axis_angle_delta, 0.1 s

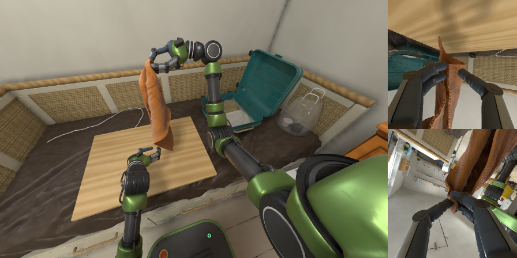R 609 -31 551, -34 92 -19, -77 -39 -51, 0, tips 0 -4 145, 12 4 146, -12 6 147. L 539 52 166, 72 -51 -47, 57 82 0, 21, tips 0 19 144, 12 -18 146, -12 -19 146. Base. Head -18 46. Camera 110 -25 722, 66 -21 -72, -31 -95 0

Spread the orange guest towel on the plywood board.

right position: 0.0 0.0 0.0; thumb: 0.0 2.7 -1.8; index: 0.0 -2.3 -1.3; middle: 0.0 -2.4 -1.4
left position: 1.2 -0.8 0.1; rotation: 0.11 0.13 0.99 0.3; gripper: 2.6; thumb: 0.0 0.3 0.1; index: 0.0 -0.3 0.1; middle: 0.0 -0.2 0.1
base: 0.0 0.0 0.0
